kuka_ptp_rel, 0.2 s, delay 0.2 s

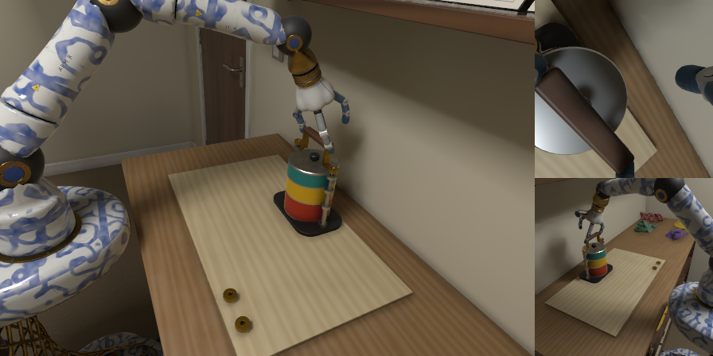R joints -19 39 -40 74 37 49 35, 714 -50 260, 48 -1 -88, 41 -88 24, 111, tips 0 -71 147, 45 26 148, -58 35 147. Torso joints 580. Base. Camera 242 -639 589, 39 74 -54, 90 -44 5

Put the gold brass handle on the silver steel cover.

PTP_REL {A1 0.02, A2 0.04, A3 0.05, A4 0.07, A5 0.04, A6 -0.11, A7 -0.05}
GRIP(95.4)
SET_thumb({thumb_x 0.0, thumb_y 2.0, thumb_z 0.0})
SET_index({index_x -2.9, index_y -1.6, index_z 0.0})
SET_middle({middle_x 4.3, middle_y -3.0, middle_z 0.0})
